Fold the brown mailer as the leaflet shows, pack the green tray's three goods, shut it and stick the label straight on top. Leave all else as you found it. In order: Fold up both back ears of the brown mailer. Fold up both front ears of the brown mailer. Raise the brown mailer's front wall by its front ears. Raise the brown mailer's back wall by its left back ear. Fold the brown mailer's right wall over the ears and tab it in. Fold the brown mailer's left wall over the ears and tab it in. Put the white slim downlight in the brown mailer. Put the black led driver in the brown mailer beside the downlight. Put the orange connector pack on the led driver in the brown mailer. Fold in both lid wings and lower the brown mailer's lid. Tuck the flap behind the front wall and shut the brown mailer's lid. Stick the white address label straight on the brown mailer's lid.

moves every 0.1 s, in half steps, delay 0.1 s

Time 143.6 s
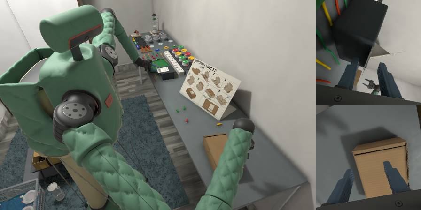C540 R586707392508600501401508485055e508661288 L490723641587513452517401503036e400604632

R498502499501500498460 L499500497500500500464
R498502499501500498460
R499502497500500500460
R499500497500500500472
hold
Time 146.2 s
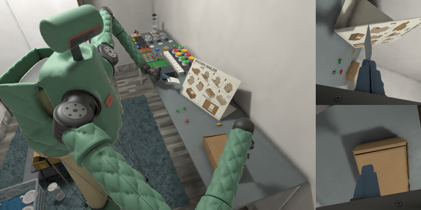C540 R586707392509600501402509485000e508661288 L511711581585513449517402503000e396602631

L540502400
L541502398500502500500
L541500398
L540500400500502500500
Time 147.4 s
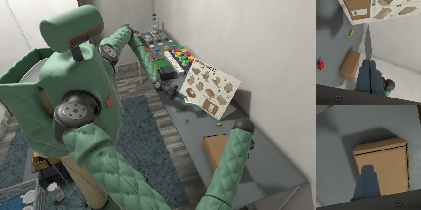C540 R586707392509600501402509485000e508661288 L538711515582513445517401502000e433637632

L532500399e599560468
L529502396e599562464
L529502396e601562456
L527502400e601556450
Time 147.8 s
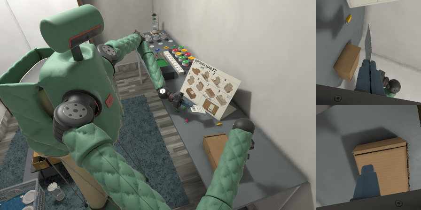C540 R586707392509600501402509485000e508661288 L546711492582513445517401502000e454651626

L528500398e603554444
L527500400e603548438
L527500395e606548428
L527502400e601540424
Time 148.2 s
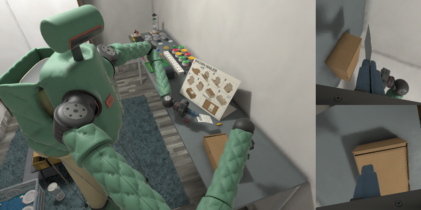C540 R586707392509600501402509485000e508661288 L552711469582513445517401502000e475663614

L527502400
L528500398500498500500
L528500398e592534409
L526500397e588526407
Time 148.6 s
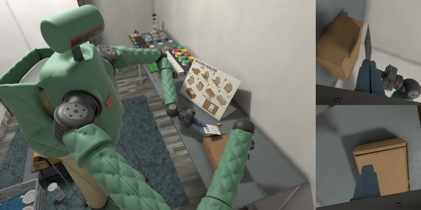C540 R586707392509600501402509485000e508661288 L559712447583513445517401502000e494673597

L527500401e578524406
L526502405e569522409
L520500420e558514420
L514500439e544508437
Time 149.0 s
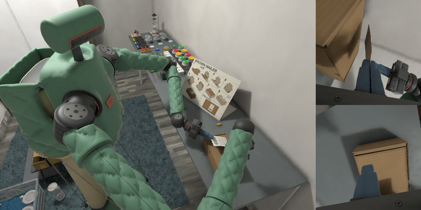C540 R586707392509600501402509485000e508661288 L565712425583513446517401502000e510680578

L510500459
L506500477
L501502492
L498502499
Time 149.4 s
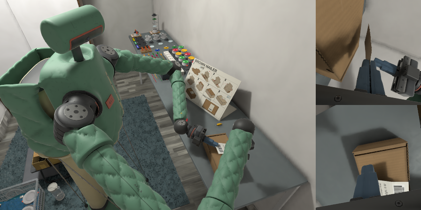C540 R586707392509600501402509485000e508661288 L568711414583513446517401502000e516682568

hold
hold
hold
hold
L498500506
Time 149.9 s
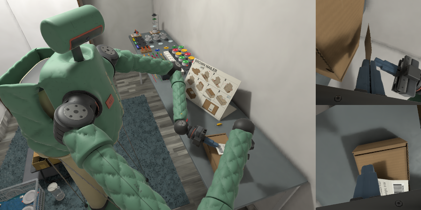C540 R586707392509600501402509485000e508661288 L568712414583513446517401502000e516683567

hold
hold
hold
R499508516 L497506501
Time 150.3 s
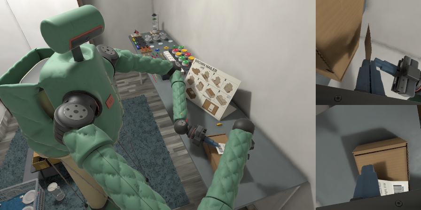C540 R586707392509600501402509485000e508661288 L568712414583513446517401502000e516682568

R499516535 L499514502
R498526563500502500500 L499524504
R499536584e544522563 L499532504
R499546584500502500500 L497534503
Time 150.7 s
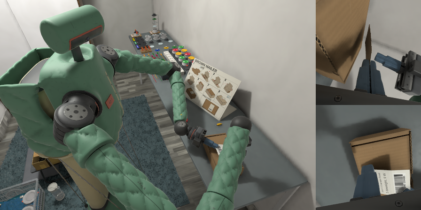C540 R586711401509600502401509486000e511663293 L568715414583513446517401502000e515684568

R499546565500502500500 L497530503e503504491
R497546535500502500500 L497522501
R496542511 L498514499
R497528501
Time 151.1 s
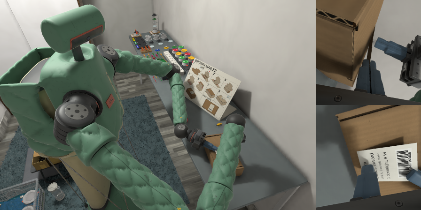C540 R586721412508600501401508487000e517669303 L568721415583513446517401502000e514687567

R497516501
R499510504
R499508504
hold
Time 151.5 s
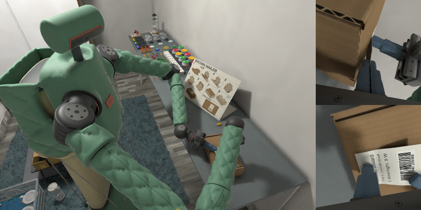C540 R586724412509600501401509487000e516671304 L568721414583513446517401502000e514687567

hold
L499502504500500500510
hold
hold
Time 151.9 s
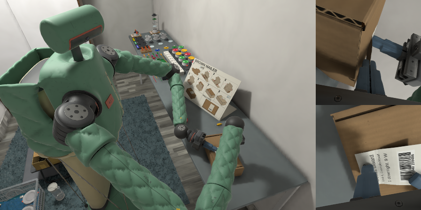C540 R586724412509600501401509488000e516671304 L568721414583513445517401502006e514687567

hold
hold
hold
L497500503
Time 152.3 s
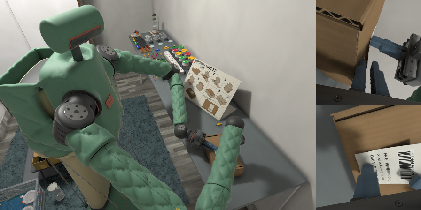C540 R586724412509600501401509487000e516671304 L568721414583513445517401502009e514687567

hold
L492498506
L481494513
L475494517
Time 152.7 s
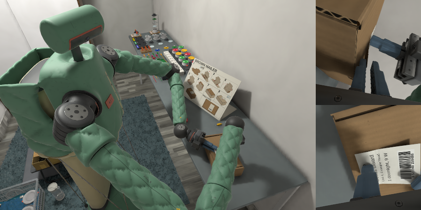C540 R586724412508600501401509487000e516671304 L567720415583513446517401502010e513687567

L475496517
L478498514
L484500509
L492502506
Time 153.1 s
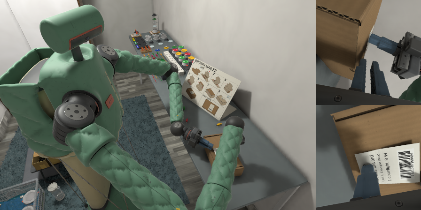C540 R586724412509600501401509487000e516671304 L563719418583514446517401502010e511687571

hold
hold
L497496501500500500490
L497490501e514484496
L501488496504500501500
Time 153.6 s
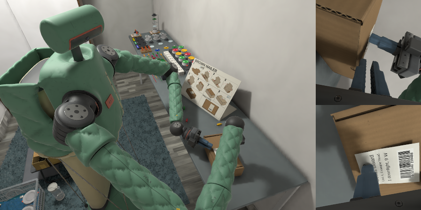C540 R586724412509600501401509487000e516671304 L562719418583514446517402502010e510687571

L506490487509500505500
L513494479515500507500
L517500474516502508500
L518502470518502508500
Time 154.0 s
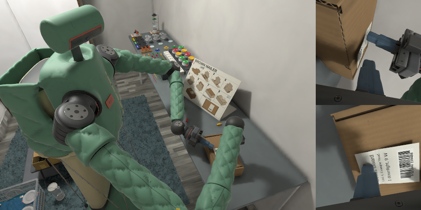C540 R586724412509600501401509487000e516671304 L564717416582519447520402496000e515683568

L517504474516502508500
L512510483513502506500e533470471
L506520494e519484481
L500524500
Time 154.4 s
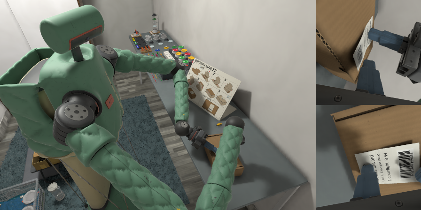C540 R586724412509600501401509487000e517671304 L568718410580530448525405484000e523677562

L497522501
R497502503 L497518501
R493496502 L497516501
R481488500 L499512502
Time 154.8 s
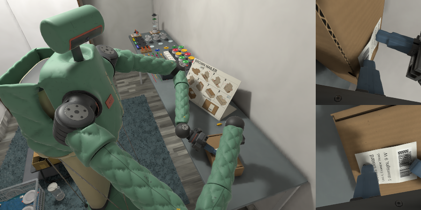C540 R586724412509600501401509487000e516671304 L568722410580531448526405483000e522679561

R467484497 L499510502
R453490495 L499510502
R447500495
R457512496
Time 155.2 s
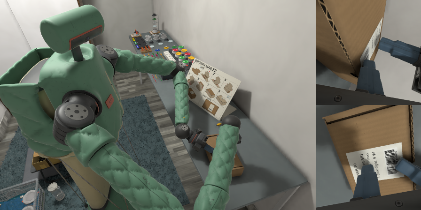C540 R580721412509600501401509487000e514670300 L568723410580530448525404484000e522680561

R471520499
R485518499
R497512501
R505506504
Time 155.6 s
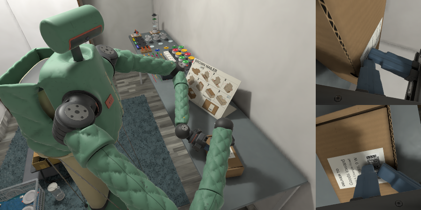C540 R573724411509600501401509487000e511672298 L568723410580530448525404484000e522680561

R511506504
R521506505
R530506504
R534504505
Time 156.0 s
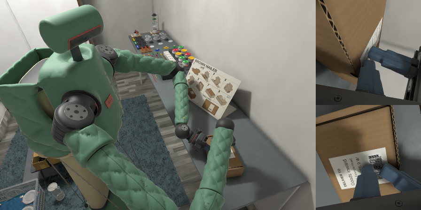C540 R575724411508600501401508487000e512672299 L568723410580529448525404484000e522680561

R536504506
R534504507e518490516
R532504506
R532504506
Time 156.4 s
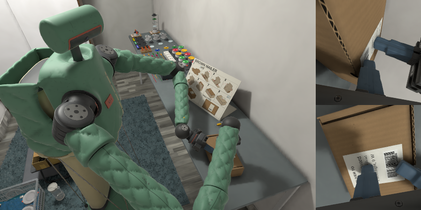C540 R581724412508600501401508488000e515671302 L568723410580529448525404484000e522680561

R532504506
R532504506
R530504506
R524504504
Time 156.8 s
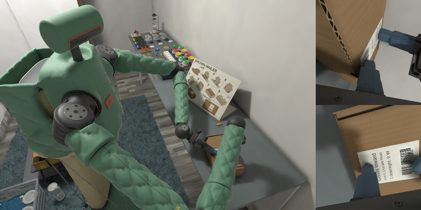C540 R588724413508600501401508488000e518670305 L568723410580529448525404484000e522680561

R518502504
R509494503
R501480503 L497508501
R493458502 L495496503
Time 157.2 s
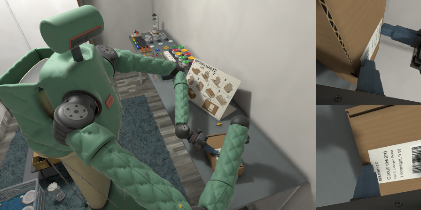C540 R592723413508600501401508488000e519670307 L568723410580530448525404484000e522680561

R491446501 L489484501
R491452501 L485468501501500503500e516472497
R491466501 L485464501e516470497
R493484502 L489478501e512480496
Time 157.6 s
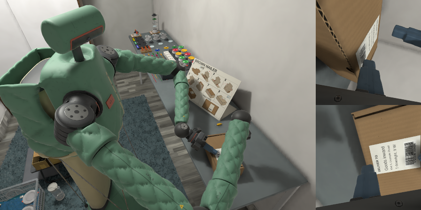C540 R591714413509600501401509488000e520666305 L566719409580531448526405483000e523678561

hold
R499502502
hold
hold
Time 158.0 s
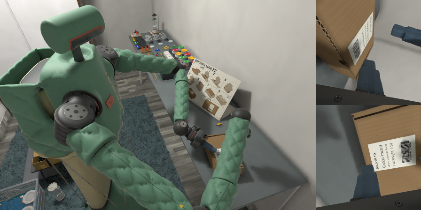C540 R591712413509600501401509487000e520665305 L565716409580531448526405483000e524676561

hold
R497500503
hold
R499502504
R499502504
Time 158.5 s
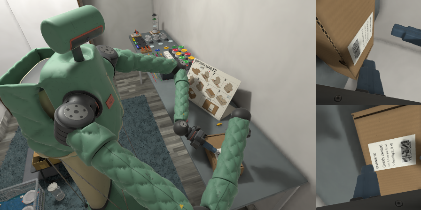C540 R591712413509600501401509487000e520665305 L565716409580531448526405483000e524676561

hold
hold
R494492487500500500540 L493488515500500500540
R487482470500500500540 L486474529500500500540
R477468448500500500540 L480462554500500500540
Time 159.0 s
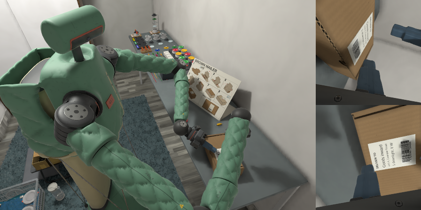C540 R590711412508600501401509487001e519665304 L565716410580531448526405483000e523675562

R469458430500500500527 L475458580500500500540e471454575
R466452419 L477464600e457446591
R465452421 L482474604e447448594
R467452421 L486480605e437454593
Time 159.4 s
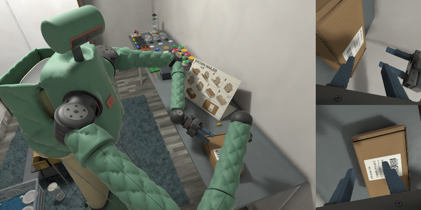C540 R585703398509600502401509487050e511660292 L561707426580532449526405483050e516667578

R470456425 L488484599e435456586
R477464437 L490486585e443458569
R481472449 L490488566e455464552
R484480465 L494494549e466474537
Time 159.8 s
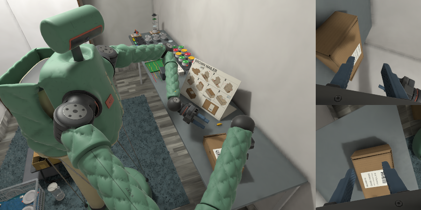C540 R579693382509600502401509488050e501654279 L558703447580532448526405483050e502659597

R491490482 L495498528e484484518
R496496492 L497500514e496490507
Le505494497
hold
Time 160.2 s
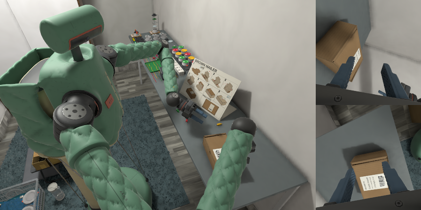C540 R577690376509600502401509488050e497652275 L557701454580532448526405483050e495656603

hold
hold
hold
hold
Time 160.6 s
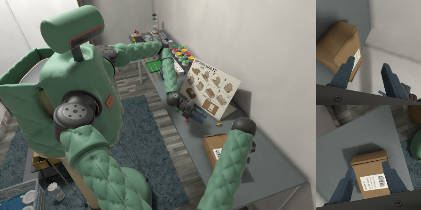C540 R577690376508600502401509487050e497652275 L557701454580532448526405483050e495656603

hold
hold
hold
hold
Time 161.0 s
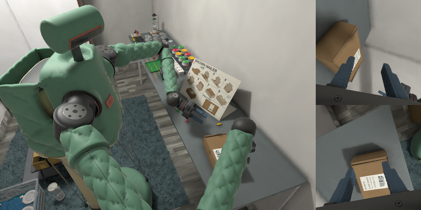C540 R577690376508600502401509487050e497652275 L557701454580532448526405483050e495656603

hold
hold
hold
hold
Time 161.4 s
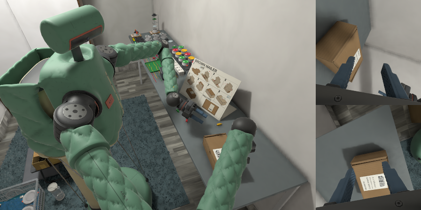C540 R577690376508600502401509487050e497652275 L557701454580532448526405483050e495656603

done
